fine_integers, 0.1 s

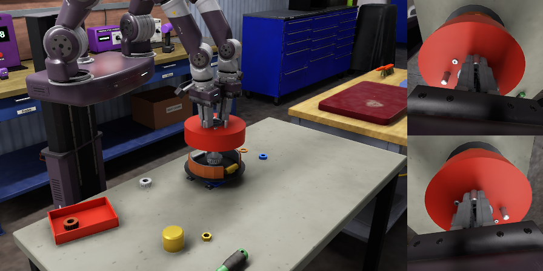R 419 11 214, 3 12 -99, -93 36 1, 11. L 447 86 214, -5 -11 -99, 93 -35 -1, 11. Base. Camera 869 -1058 668, -36 84 -40, 92 39 -1
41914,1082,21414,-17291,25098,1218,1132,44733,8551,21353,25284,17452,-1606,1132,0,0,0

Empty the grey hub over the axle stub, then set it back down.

42421,1860,20644,-17151,24863,1347,44,44756,8013,20673,25064,17396,-1827,38,9,3,0
